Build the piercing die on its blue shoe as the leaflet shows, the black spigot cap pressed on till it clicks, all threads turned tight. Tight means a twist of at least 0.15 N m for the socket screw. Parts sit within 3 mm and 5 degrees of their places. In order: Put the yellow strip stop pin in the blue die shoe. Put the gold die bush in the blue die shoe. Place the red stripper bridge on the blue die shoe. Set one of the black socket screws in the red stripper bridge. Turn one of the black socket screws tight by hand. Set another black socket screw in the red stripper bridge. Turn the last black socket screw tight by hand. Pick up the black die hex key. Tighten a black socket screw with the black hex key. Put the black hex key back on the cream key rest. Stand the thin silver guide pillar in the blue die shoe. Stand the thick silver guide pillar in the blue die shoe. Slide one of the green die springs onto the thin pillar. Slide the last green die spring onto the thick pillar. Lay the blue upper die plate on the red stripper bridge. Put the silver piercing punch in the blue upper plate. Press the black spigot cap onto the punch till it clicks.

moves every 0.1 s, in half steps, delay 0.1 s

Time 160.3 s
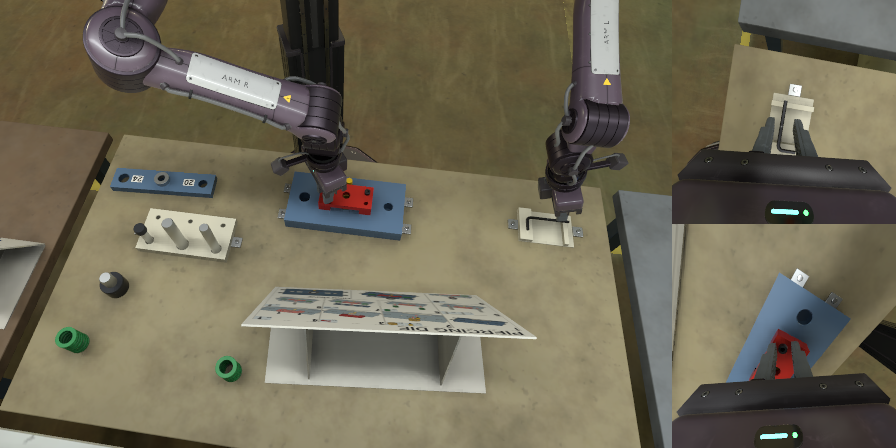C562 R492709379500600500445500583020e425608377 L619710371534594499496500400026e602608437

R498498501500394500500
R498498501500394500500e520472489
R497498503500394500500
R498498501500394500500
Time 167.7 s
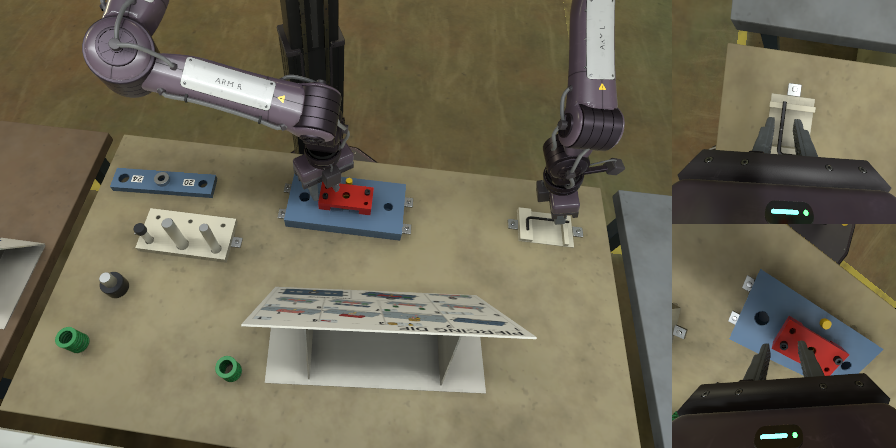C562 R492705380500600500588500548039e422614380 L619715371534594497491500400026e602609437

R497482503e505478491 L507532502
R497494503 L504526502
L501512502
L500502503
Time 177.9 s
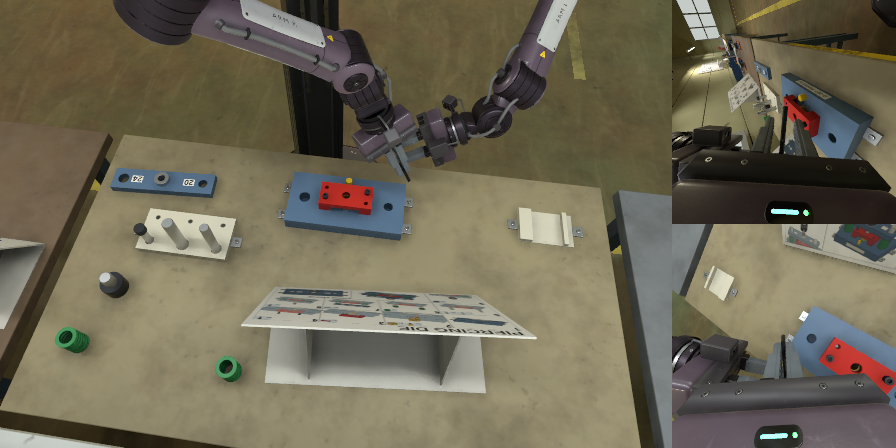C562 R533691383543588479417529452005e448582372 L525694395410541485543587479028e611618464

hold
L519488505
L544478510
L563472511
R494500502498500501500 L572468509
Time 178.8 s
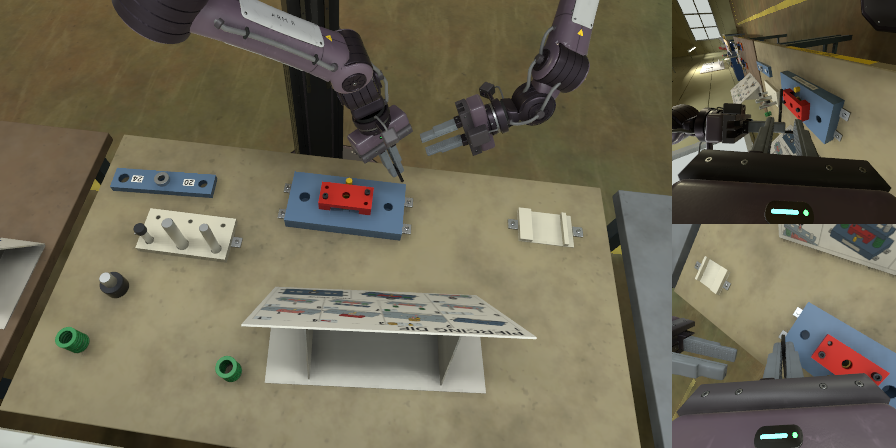C562 R528693384538590481418524448005e447582372 L545686397410541485543587478028e616610471

R429518511495480525500e487508500 L496498501
R436522511495480525500e493514498
R458528509494484521500e512516498
R477532506495486517500
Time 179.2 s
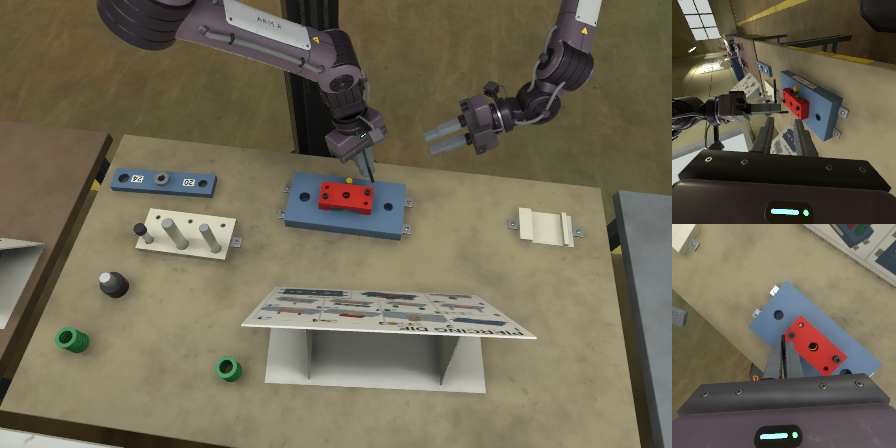C562 R513697386524595482424508436005e443584372 L545686397410541485543587479028e616609471

R488520502498492510500
hold
hold
R497498503500500500500
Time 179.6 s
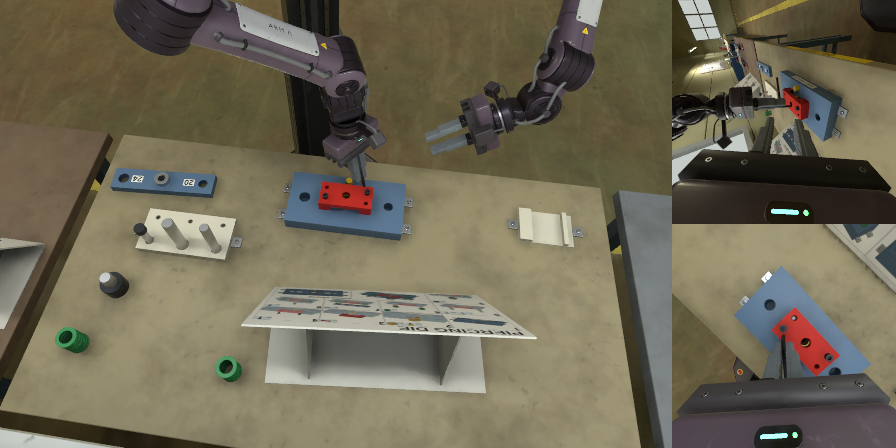C562 R511701387518597482428500431005e447586372 L546686397410541485543588479028e616609471

hold
R500500500
R506502492
R513504487
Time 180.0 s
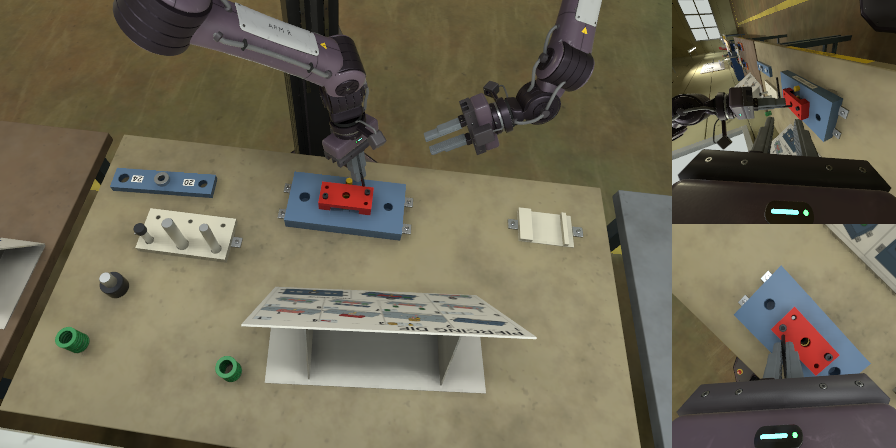C562 R511701387518597482428500431005e447586372 L545686397410541485543587479028e616609471

R510506490
R502506496e496516501
R498506501e489520499
R496506501e491520502
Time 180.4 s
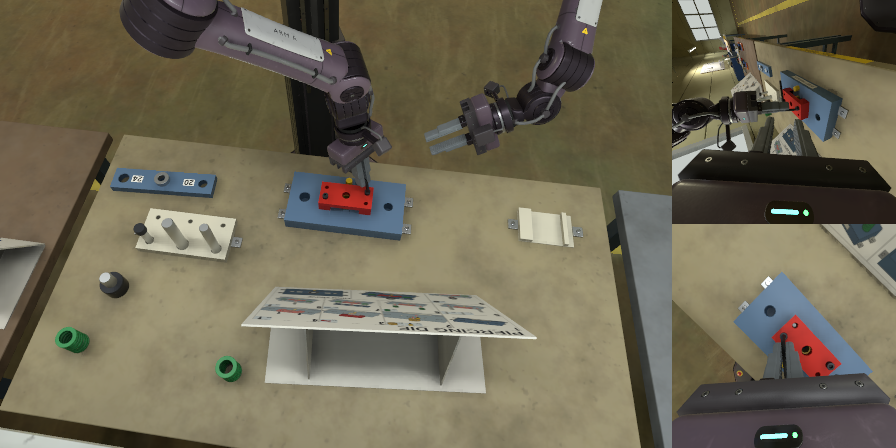C562 R513703384518597482428500431005e447588372 L546686397410541485543588479028e616609471

R494504502e496510501
R495502504501500502500e500504500
R497500503510500510500
R498500501521500519500
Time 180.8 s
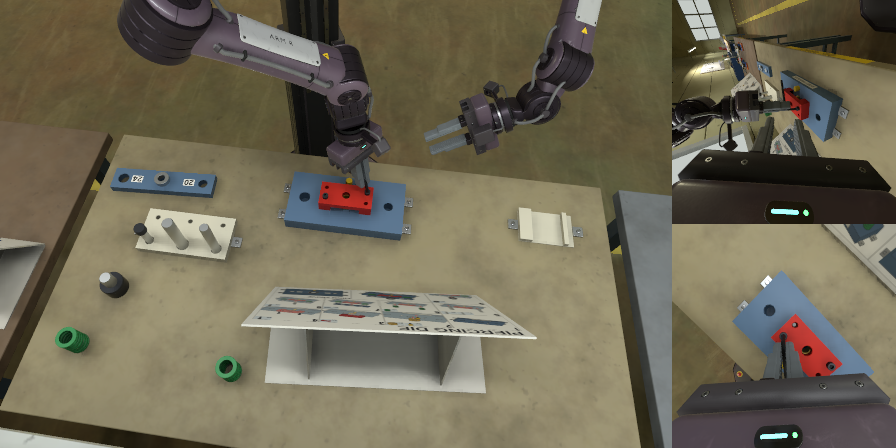C562 R513704384518597481428500431005e446590372 L545686397410541485543587479028e616609471

R500500500525500524500
R500502500523500522500
R500504500514500514500
hold
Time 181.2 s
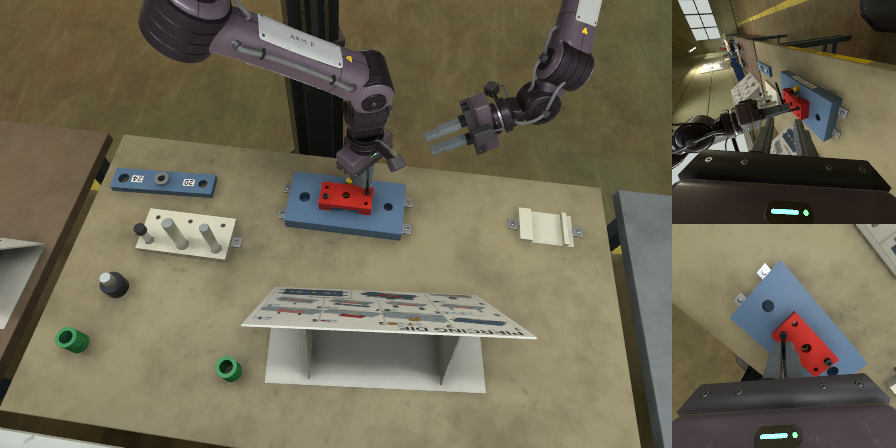C562 R513703384502600498428500431005e453590373 L545686397410541485543587479028e616609471

hold
R498506501502514499500
R500508503502526499500
R500506503500532500500
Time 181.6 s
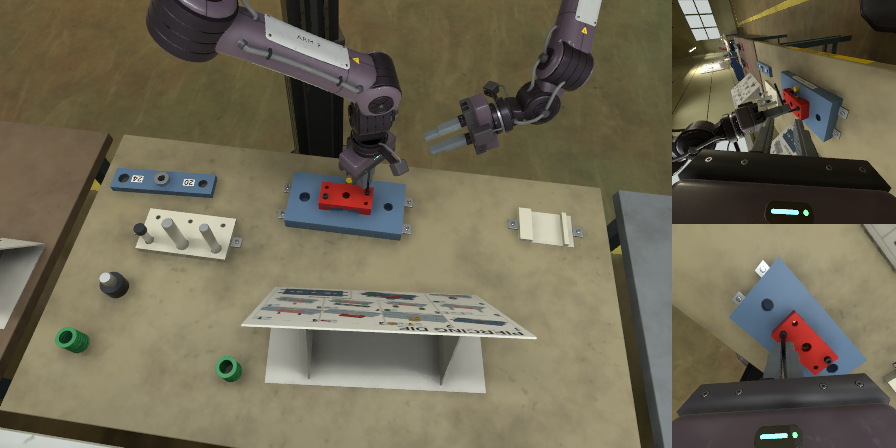C562 R514703384500600500425500434005e454591373 L545686397410541485543587478028e616609471

R500500503500532500500
R500500503500532500500
R500500503499530498500
R498500501499520498500
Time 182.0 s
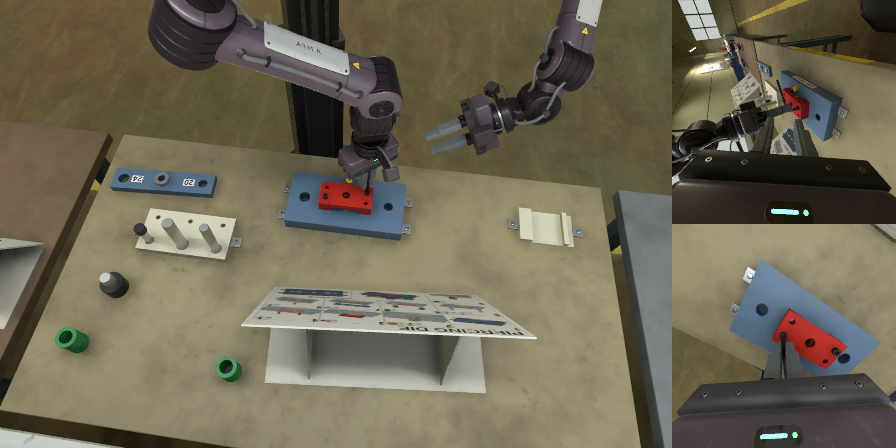C562 R514704384500600501411500454005e453594374 L546686397410541485543588479028e616609471

hold
hold
R497498500498488501500
R496498501498474501500
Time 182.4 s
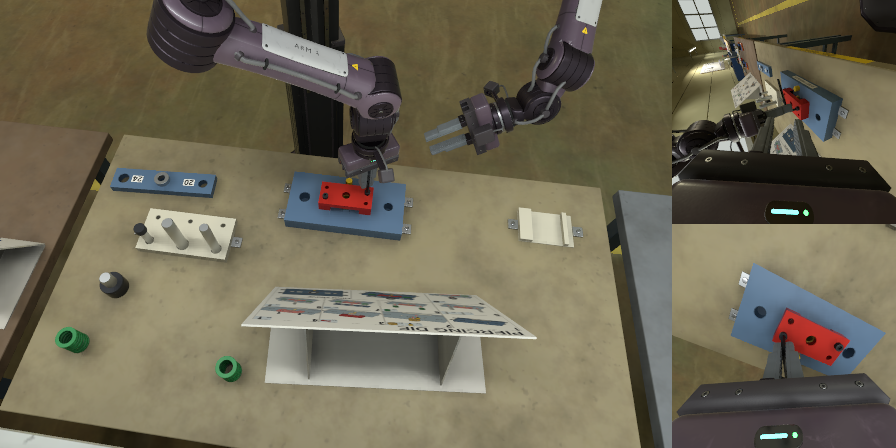C562 R514704384500600501408501461005e452595374 L545686397410541485543587479028e616609471

R494496499499470498500
R494492499499474498500
R496478501497486500500
R493460501496496498500
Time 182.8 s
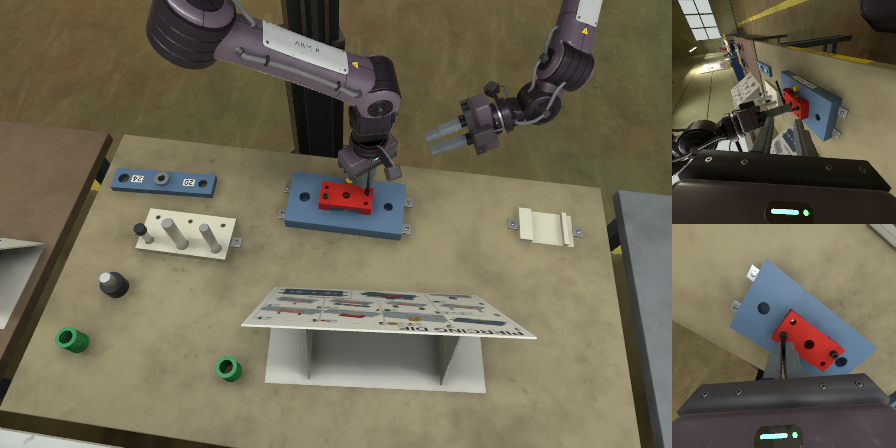C562 R514704384500600500418500443005e453593373 L546686397410541485543588479028e616609471

R478446502491504495500e470462491
R454444504485508491500e451458491
R429478509485508491500
R419496505487508490500
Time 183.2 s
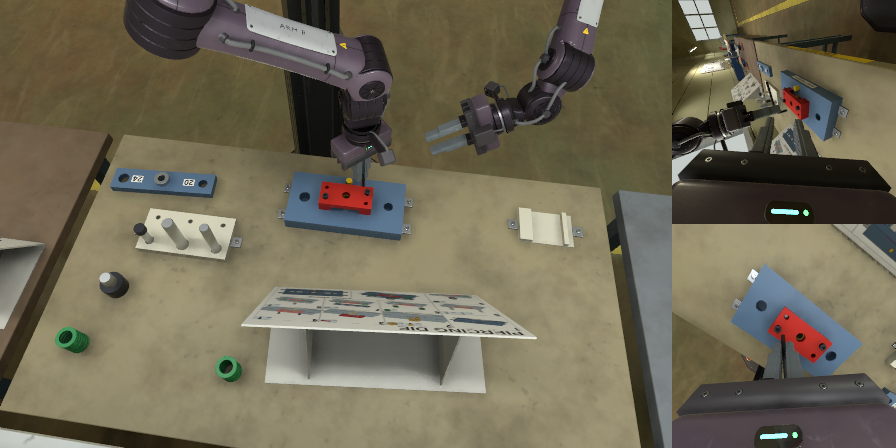C562 R509696384503600494417499444005e446586372 L545685397410541485543588478028e616609471

R417512503487508490500
R429520504485508491500
R451526504486508493500e447526507
R474528503489506493500e460540512
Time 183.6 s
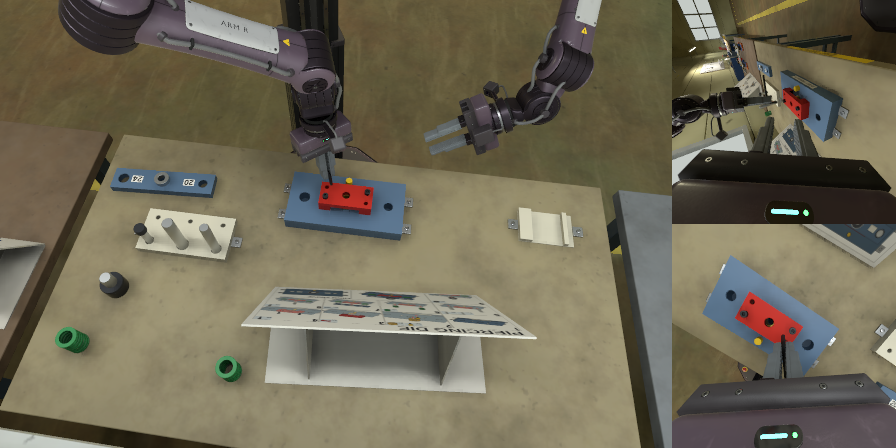C562 R492697385510598483414500450005e429586372 L545686396410541485543587479028e616610471

R488518504
hold
R498500501
hold
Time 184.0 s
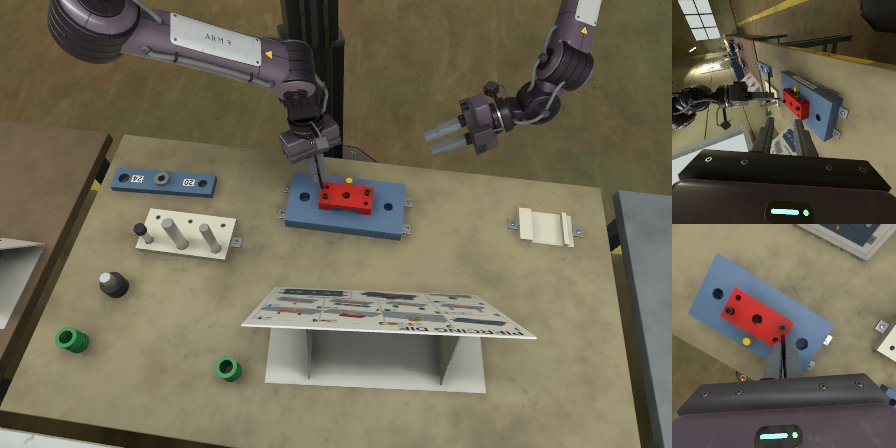C562 R489701385512597478412500452005e423592374 L545686397410541485543587479028e616609471

hold
hold
R505502491
R510506481
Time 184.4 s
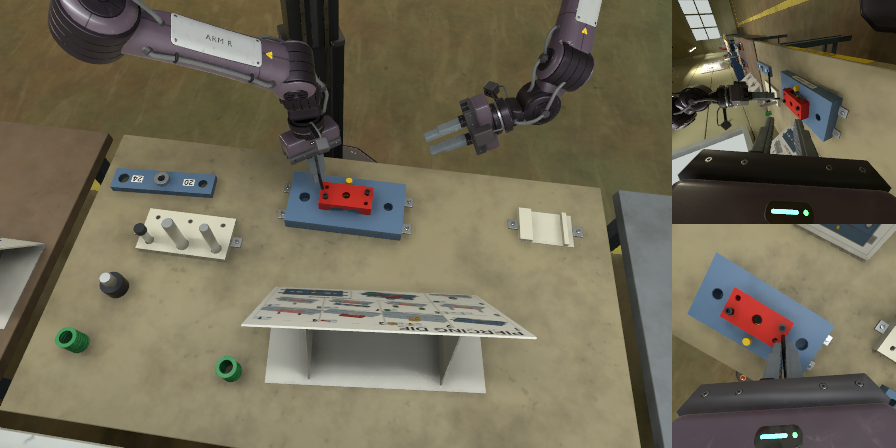C562 R489701385512597478412500452005e423592374 L545686397410541485543587479028e616609471

R509508485
R502506493
R498506501
R497506503
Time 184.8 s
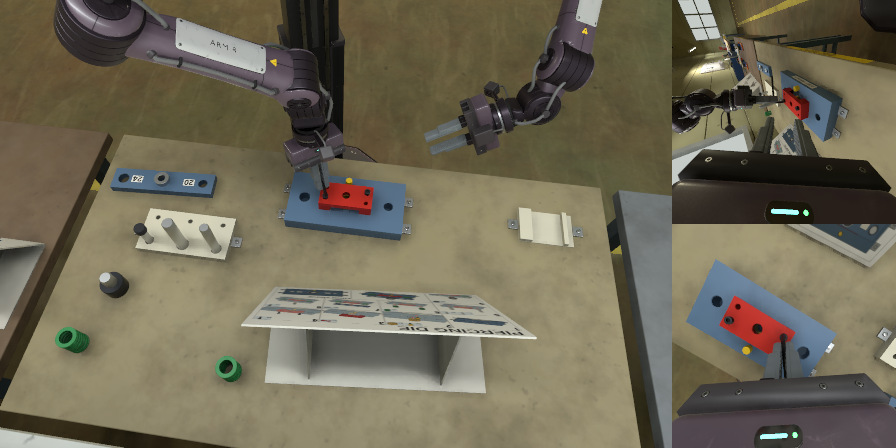C562 R491703382512597478412500452005e425592374 L546686396410541485543588479028e616609471

R497504505
R495504507501500502500
R497504505514500507500
R500502500526500513500
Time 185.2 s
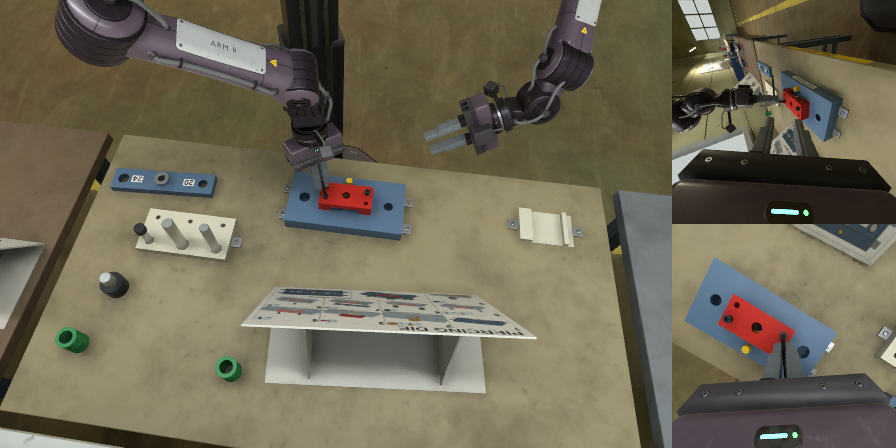C562 R491704382511597479412500452005e425593374 L545686397410541485543587479028e616609471

R499500498531500516500
R500500497528500516500
R500502500516500510500
R498500501
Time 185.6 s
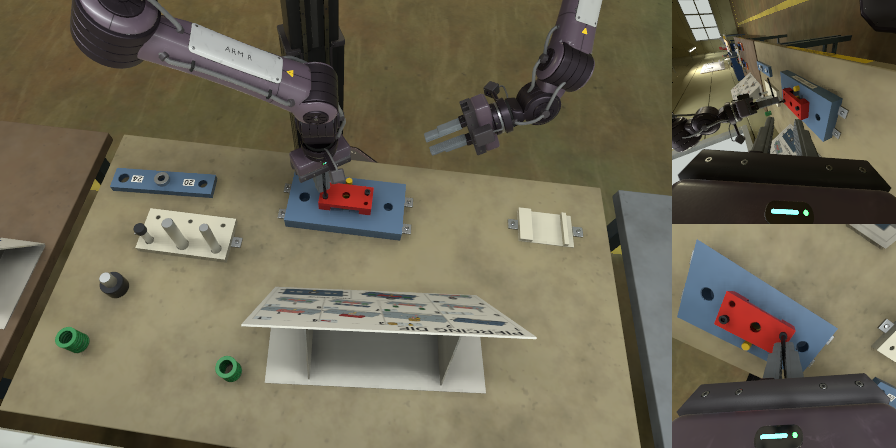C562 R491704381500600500412500452005e430592373 L545686396410541485543588479028e616610471

R498500501
hold
hold
hold
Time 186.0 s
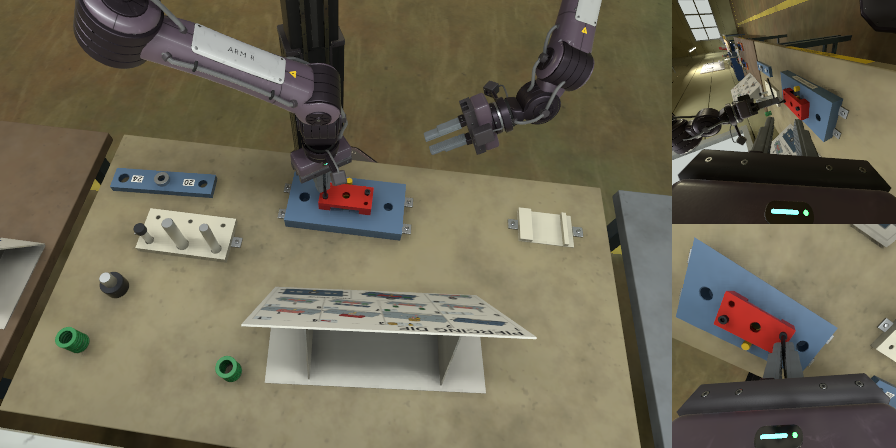C562 R491704381500600500412500452005e431592373 L545686397410541485543587479028e616609471

R498500501500514500500
R501500502500528500500
R501502502500532500500
R501502502499532498500
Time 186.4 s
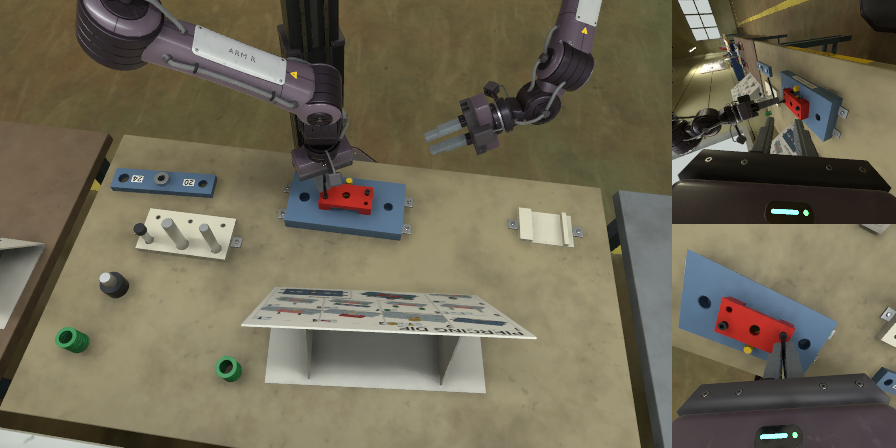C562 R491704382499600500407499464005e431593373 L545686397410541485543587479028e616609471

R501502502499532498500
R500502500499530498500
R500502500500520500500
R498502501500510500500
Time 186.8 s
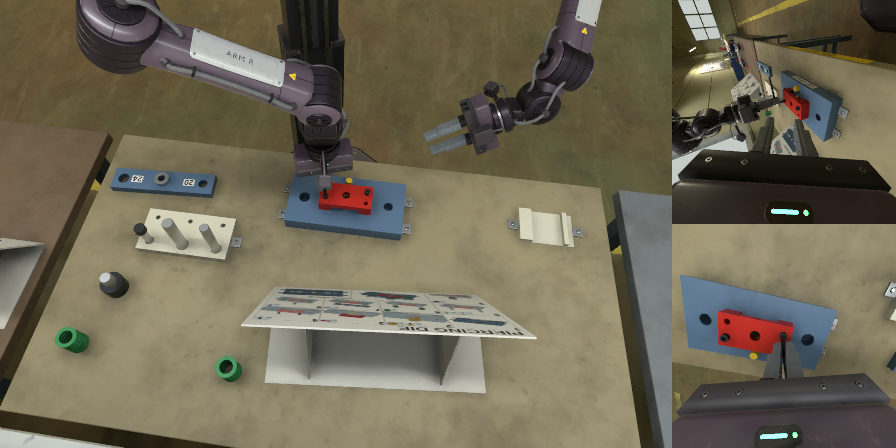C562 R492704382500600501401500484005e429595373 L545686397410541485543587479028e616609471

hold
hold
R497500500498490501500
R496500501498476501500
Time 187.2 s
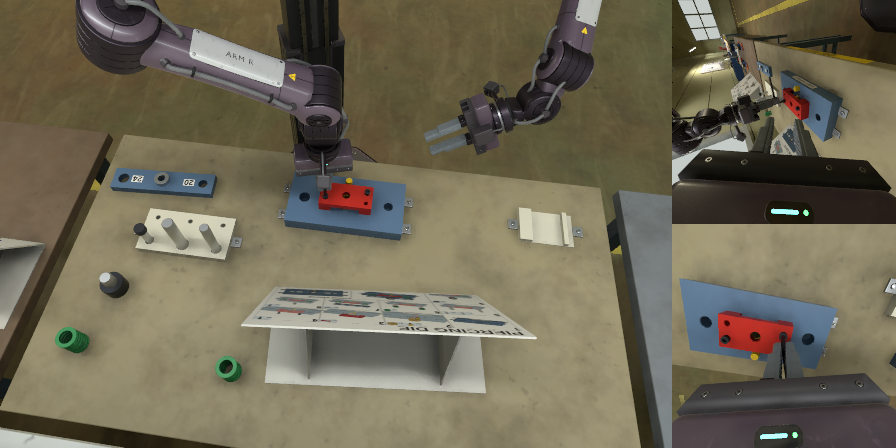C562 R492704382500600501401500485005e429595373 L545686397410541485543587479028e616609471

R494498499500470500500e507484496
R496492501499474498500
R498472501496484495500
R507454499495492491500
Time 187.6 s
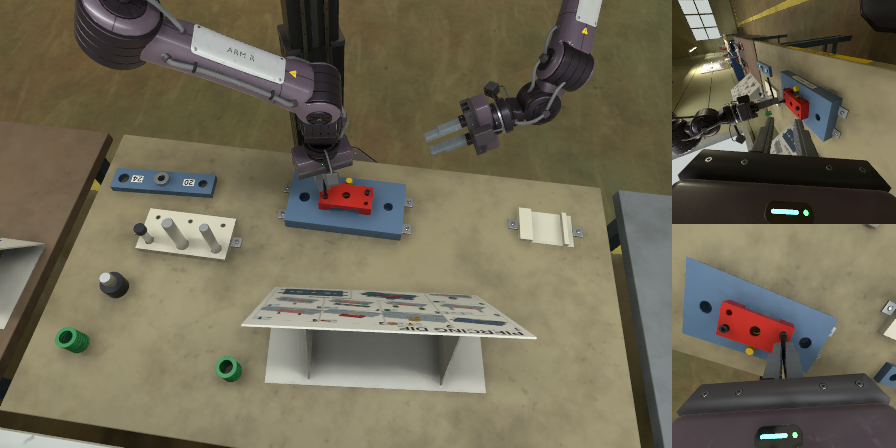C562 R492703382500600500406500466005e430593373 L545686397410541485543588479028e616610471

R531450500490494482500
R559456503484494474500
R588474506483494470500
R608490505483494470500 L496500501
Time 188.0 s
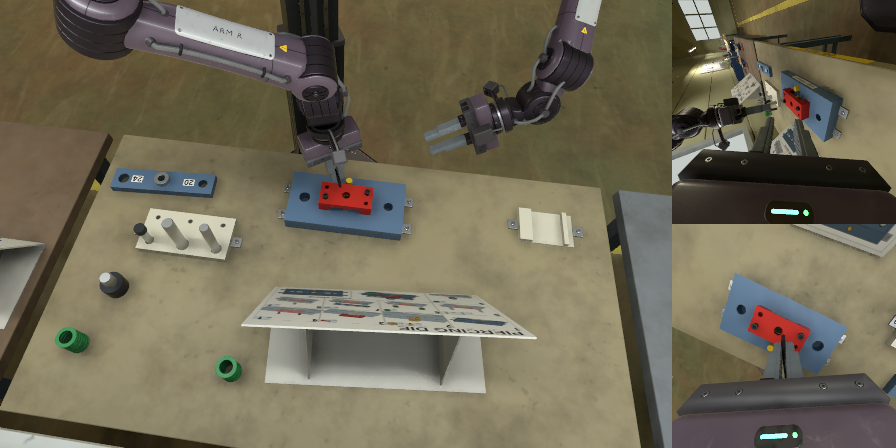C562 R501693382516598491409511461005e426589373 L545685397410541485543587478028e616609471

R614498507484494471500e547522495 L480504501
R612496507486496470500e548522499 L463508502
R590492506487496475500 L457512501
R562488506491496479500 L463512502
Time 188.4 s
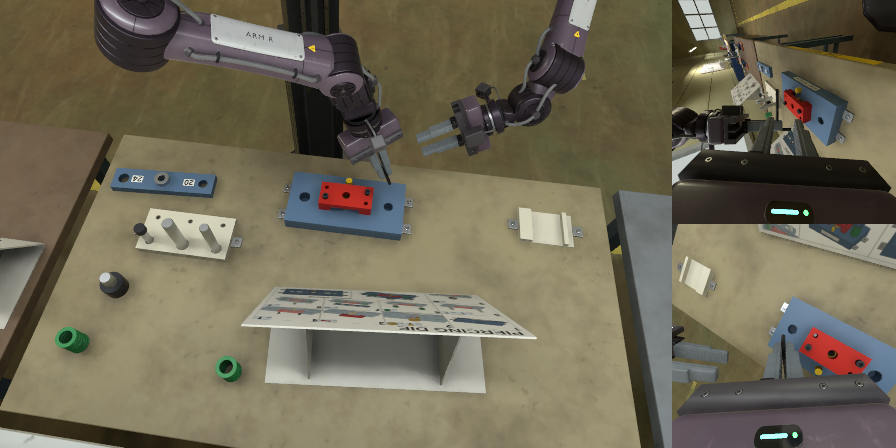C562 R526692383536591481414525456005e436593372 L540687397410541485543588479028e615611470

R529492504496498488500 L476508502500500500500
hold
hold
R498500501
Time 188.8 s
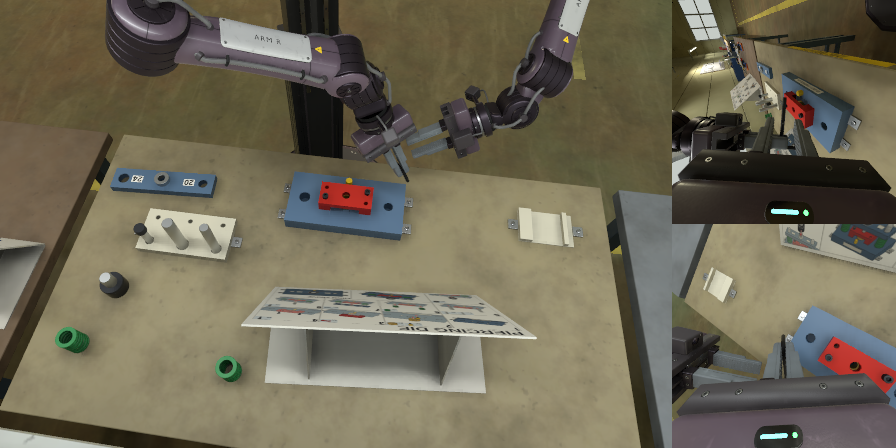C562 R532691383543588479417530453005e439595373 L536689397410541485543588479028e614613469

L498498501
hold
L490502500
L475508497
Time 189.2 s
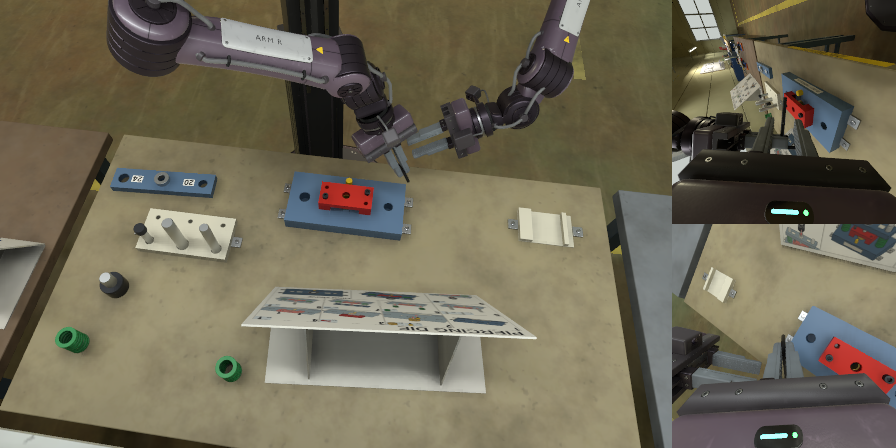C562 R533691383543588479417530453005e439595373 L537689397410541485543588479028e614613469

L465512495
L462514495
L463514496
L465512495
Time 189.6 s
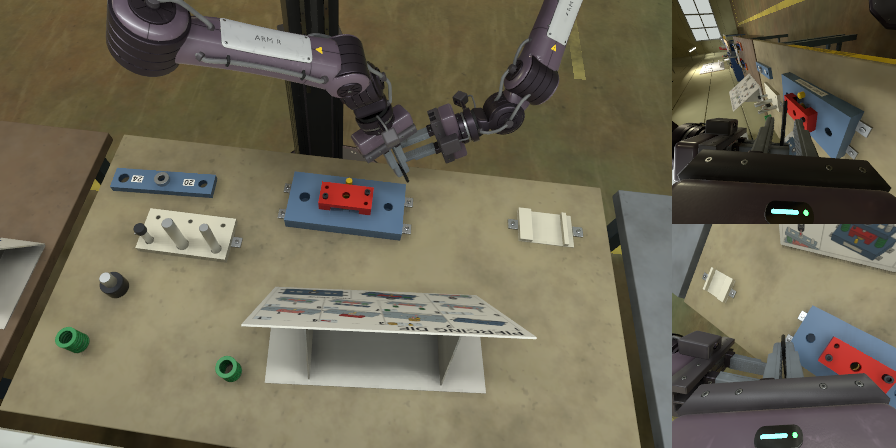C562 R532691383543588479417530453005e439595373 L529692395410541486543588479028e612616467

L473508496
L487504500
hold
hold
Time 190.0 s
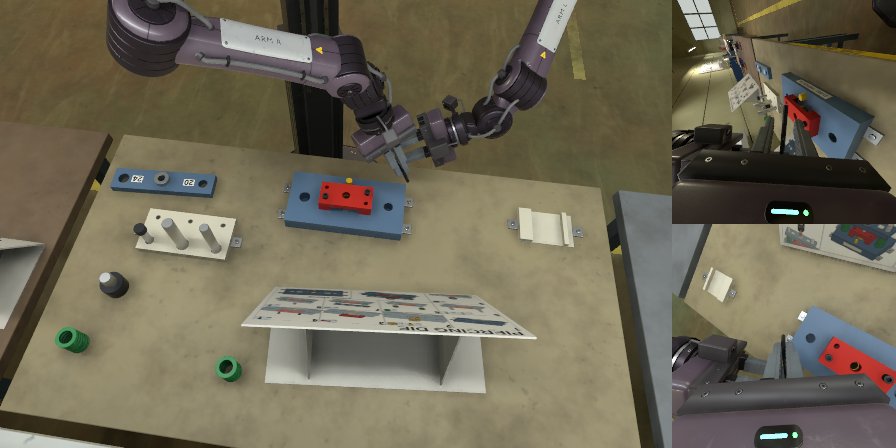C562 R532691383543588479417530453005e439595373 L525694394410541485543588479028e610619465

L497498503500500500472
hold
hold
hold
hold
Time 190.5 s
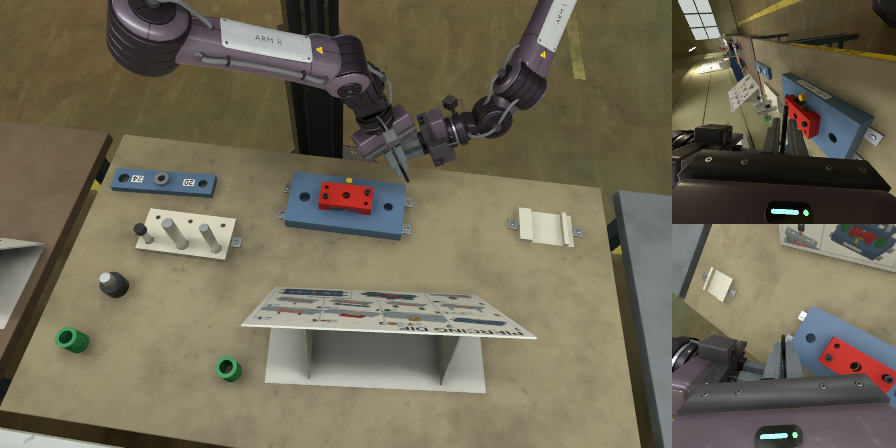C562 R532691383543588479417530453005e439595373 L525694395410541485543588479007e610619465

hold
hold
hold
R498498501500500500523
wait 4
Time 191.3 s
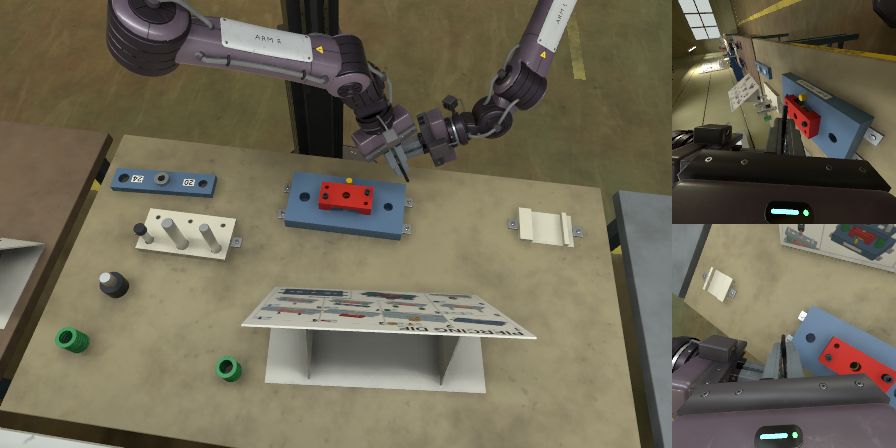C562 R532691383543588479417529453013e439595373 L525693395410541485543588479006e610619465

hold
hold
hold
R485478507
R473456512
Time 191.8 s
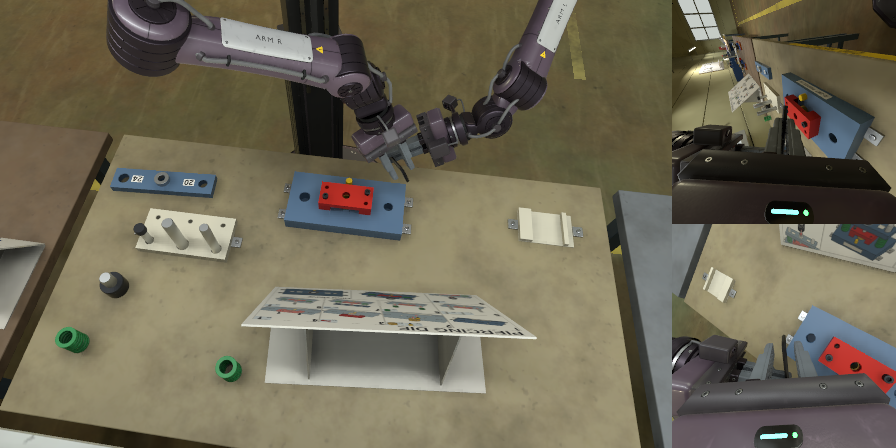C562 R532690383543588479417529453028e439595373 L525694395410541485543588479006e610619465

R458448509497510503500
R442452501492520506522 L500500503500504497500
R421468489494522508500e464472501 L518502506504520486500
R406484476494520508500 L539504510511538476500
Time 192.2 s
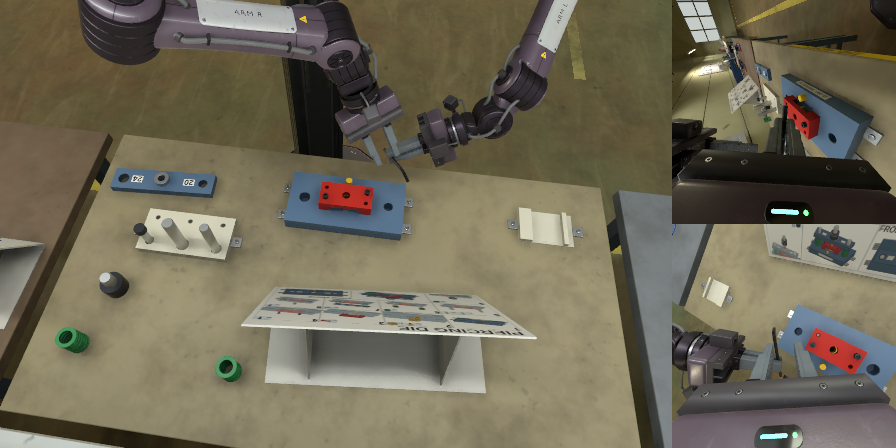C562 R522680384538588473412526460028e433590372 L526694395410543489544587478006e610619464

R396496471496518508500 L554500513512546470500
R395502469496516508500 L564494515509548467500e485440409
R396504471495516507500 L578494516507550464500e477434408
R400506473497514505500 L592494515504550463500e468436413
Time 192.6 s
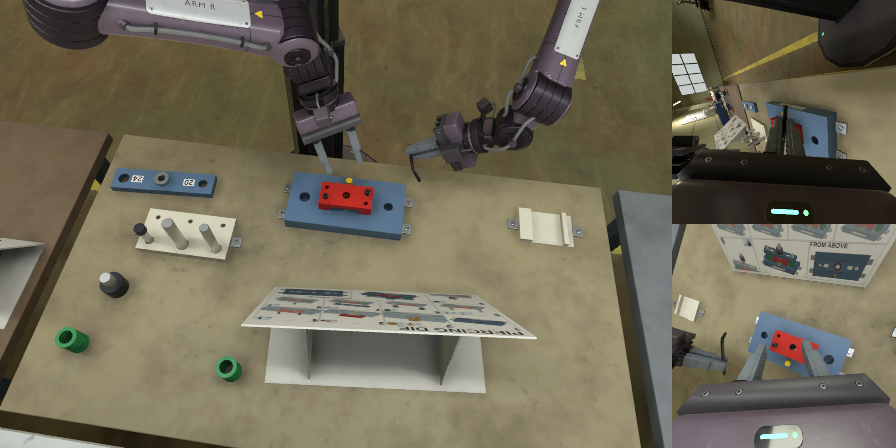C562 R500679377529589465406519472050e418586375 L539694398424561521554578467006e609609448

R400508473497512505500 L601496510499548464500e463440419
R401508470497512505500 L609502501497548464500e453436420
R402510472497514505500 L615506492493546467500e449446428
R402512469498514507500e419510566 L615510483492544468500e448464442
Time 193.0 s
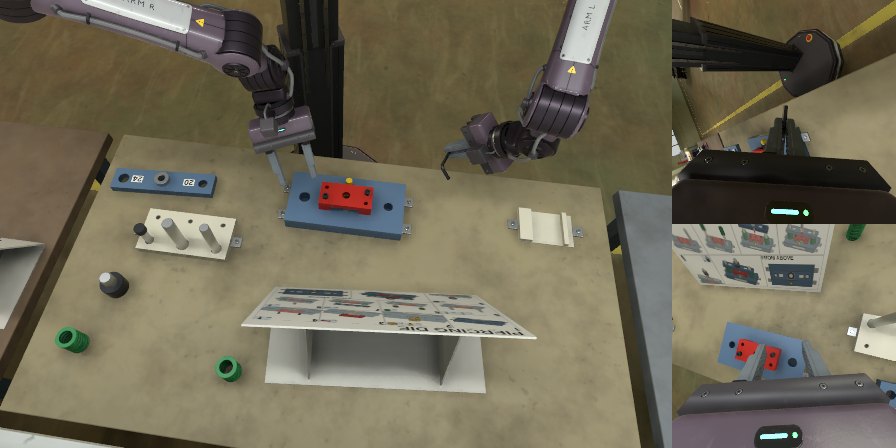C562 R478681371522589460403515481050e397585385 L562694398454578542556563446006e602596432

R402514469498512507500 L612514479490542472500e448478449
R401516470498514507500 L609518473488540473500e453496461
R403516470498516507500 L609522466486540473500
R405520469498516507500 L606526462483540475500
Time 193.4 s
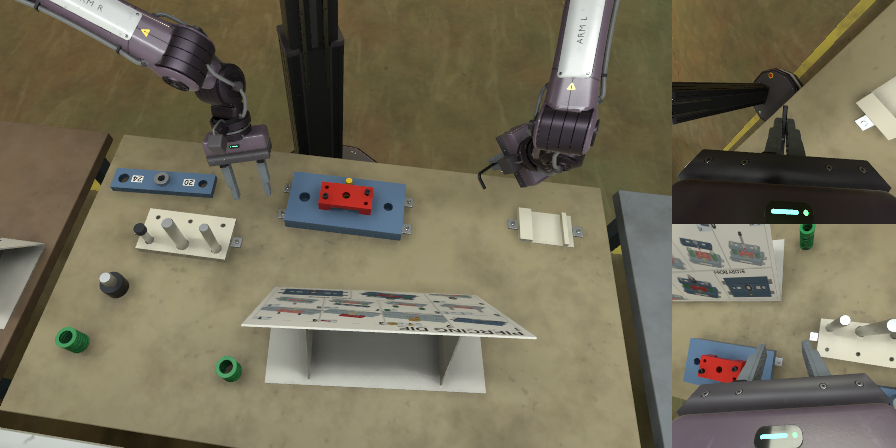C562 R456685363513590457401510492050e380586400 L586698393484588545548547426006e592590422

R408528469496518508500 L602530458481542477500e476524489
R416532470496520511500 L598534456478542476500e489536496
R441534476498520510500e510508490 L592538451477544478500e498538507
R466536484499518508500e518514472 L588542449472548479500e514534514
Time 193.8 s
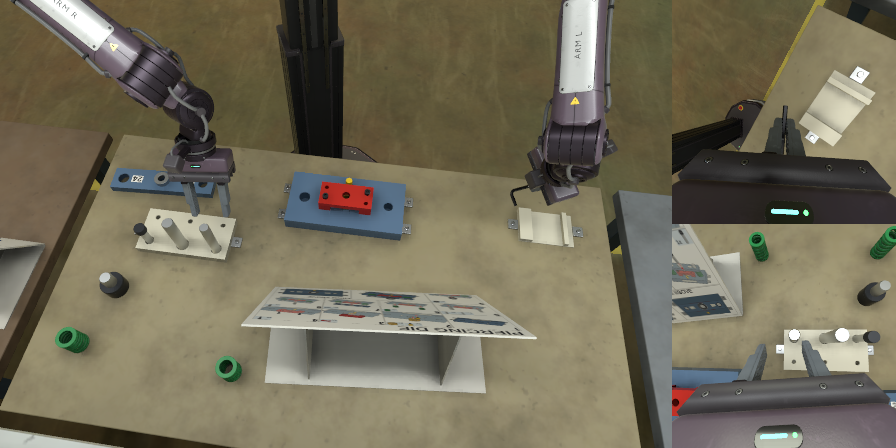C562 R436691356500589455400503506050e374587410 L607705382512594533528528408006e588595420

R486520493499512506500 L571546455471550480500e530530530
R498504501 L551544461469548484500e541524541
R501498504498500501500 L531540475473538489500e537524539
L515534487478526492500e525522531
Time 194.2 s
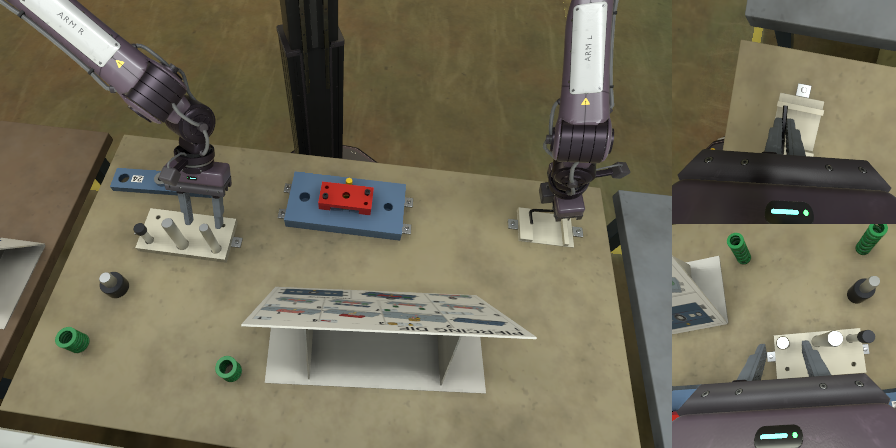C562 R434695354494589455401500513050e376588406 L621715372531595505496507400006e594600426

R500498503 L505532496489514496500e504528515
L500526500e490530503
L498516501e489520499
hold
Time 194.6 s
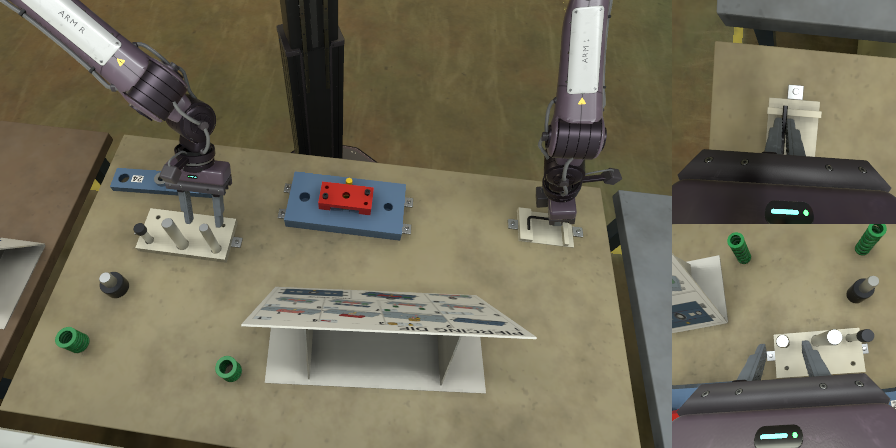C562 R434695354494589455401500513050e376589406 L622721371533594496487500401006e597606430

hold
hold
hold
hold
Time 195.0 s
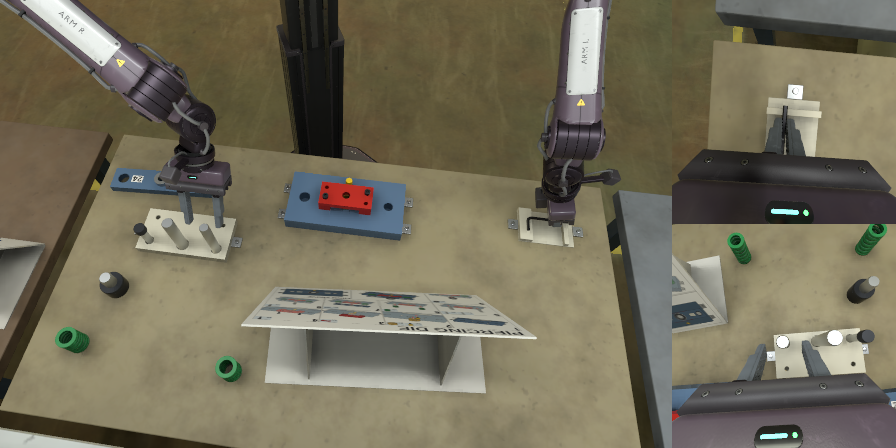C562 R434695354494589455401500513050e376589406 L622721371534594496487500401006e597606430

R501498502
R504498502
hold
R500498503
hold
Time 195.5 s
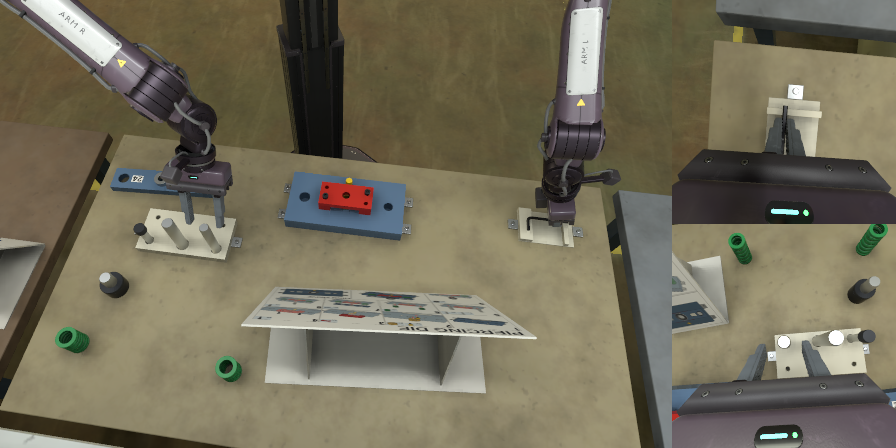C562 R434695354494589455401500513050e376589406 L622721371534594496487500401006e597606430

L500500503500500500526
hold
hold
hold
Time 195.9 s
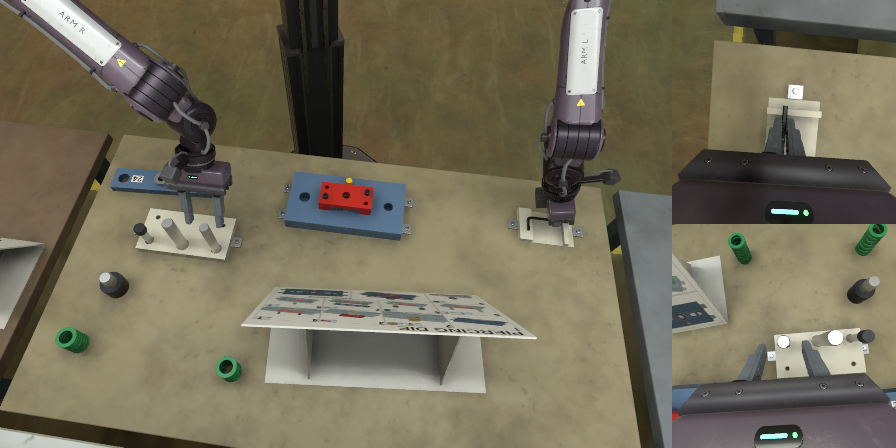C562 R434695354494589455401500513050e376589406 L622721371534594496487500401008e597606430

hold
hold
hold
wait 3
L503498503
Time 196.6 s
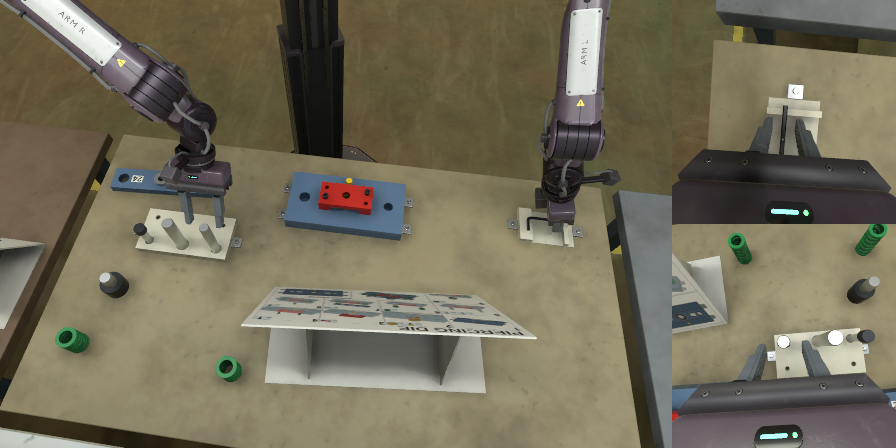C562 R434695354494589455401500513050e376589406 L622722371534594496487500401032e597606430

hold
L503498503
hold
hold
